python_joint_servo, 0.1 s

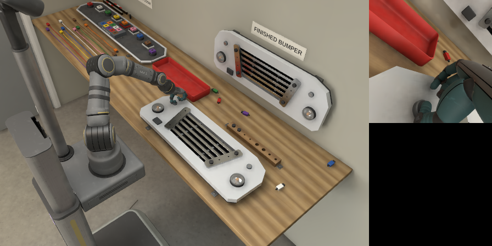R joints -59 44 -43 102 14 15 34, 539 156 55, -1 1 -100, 97 -25 -1, 14, tips 14 21 88, 14 59 92, 5 37 62. Torso joints 573. Base. Camera -222 -863 1162, 44 56 -70, 79 -62 0
arm.servo_j([-1.029, 0.774, -0.759, 1.787, 0.239, 0.263, 0.597])
arm.gripper.move(0.014)
arm.move_thumb(0.014, 0.021, 0.088)
arm.move_index(0.014, 0.059, 0.092)
arm.move_middle(0.005, 0.037, 0.062)
torso.move(0.573)
base.move(0.000, 0.000, 0.000)

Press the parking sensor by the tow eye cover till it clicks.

arm.servo_j([-1.020, 0.803, -0.747, 1.784, 0.246, 0.239, 0.602])
arm.gripper.move(0.018)
arm.move_thumb(0.015, 0.017, 0.094)
torso.move(0.572)
